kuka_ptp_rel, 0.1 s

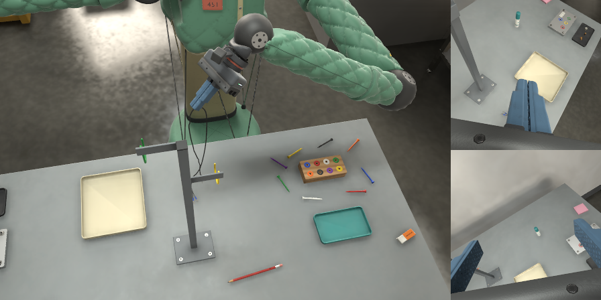R joints 24 87 37 122 -101 99 45, 499 -615 716, 83 -20 -52, -31 -94 -14, 110. L joints 79 21 -57 121 -111 77 30, 629 -174 461, 33 -69 -65, -90 -43 -1, 0. Torso joints 697. Camera 1211 -247 1210, -51 13 -85, 20 98 3

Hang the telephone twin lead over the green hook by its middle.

L: PTP_REL {A1 1.90, A2 -1.39, A3 0.25, A4 -1.46, A5 -0.65, A6 1.34, A7 2.28}
L: GRIP(0.5)
